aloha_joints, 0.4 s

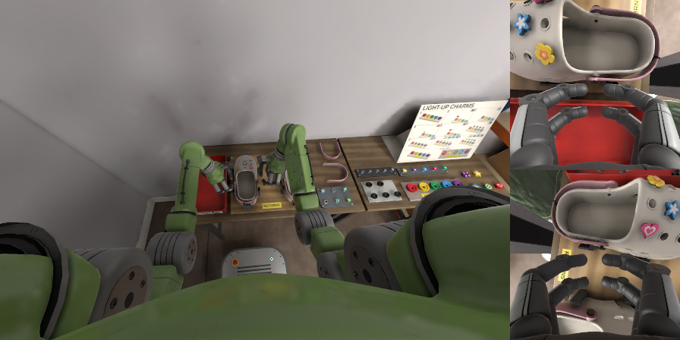R joints -3 -5 40 75 130 165 110, 442 -81 91, -20 36 -91, 97 17 -14, 18, tips 19 -17 130, 18 17 130, -18 17 131, -18 -17 130. L joints -3 -30 80 46 64 -121 49, 442 86 73, -6 -38 -93, -100 -2 7, 19, tips 19 18 131, 18 -18 130, -18 -18 131, -18 18 131. Torso joints 760. Base. Head -5 60. Camera 99 -6 780, 50 -4 -87, -9 -100 0
[-0.047, -0.525, 1.402, 0.799, 1.114, -2.111, 0.847, 0.15, 0.019, 0.018, 0.131, 0.018, -0.018, 0.130, -0.018, -0.018, 0.131, -0.018, 0.018, 0.131, -0.061, -0.087, 0.693, 1.314, 2.266, 2.882, 1.922, 0.14, 0.019, -0.017, 0.130, 0.018, 0.017, 0.130, -0.018, 0.017, 0.131, -0.018, -0.017, 0.130, 0.760, 0.000, 0.000, 0.000, -0.086, 1.047]

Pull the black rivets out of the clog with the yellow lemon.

[-0.047, -0.527, 1.403, 0.800, 1.115, -2.111, 0.848, 0.16, 0.019, 0.018, 0.131, 0.018, -0.018, 0.130, -0.018, -0.018, 0.131, -0.018, 0.018, 0.131, -0.048, 0.028, 0.447, 1.422, 2.409, 2.775, 2.186, 0.15, 0.019, -0.017, 0.131, 0.018, 0.018, 0.131, -0.018, 0.018, 0.131, -0.018, -0.018, 0.131, 0.760, 0.000, 0.000, 0.000, -0.083, 1.046]
